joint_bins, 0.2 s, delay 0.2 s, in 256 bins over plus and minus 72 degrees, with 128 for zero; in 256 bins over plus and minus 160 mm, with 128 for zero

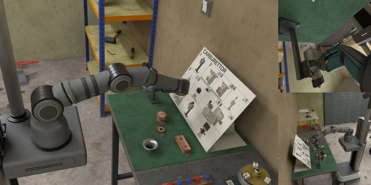R joints -2 69 10 49 52 98 117, 524 252 157, -1 100 -1, -81 -1 -59, 13, tips 13 24 105, 20 50 105, 5 50 106. Torso joints 578. Base. Camera 89 -865 903, 27 78 -56, 95 -29 6

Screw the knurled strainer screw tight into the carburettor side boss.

133 111 133 156 134 95 84 79 128 125 128 128 133 128 128 134 128 128 128 128 128
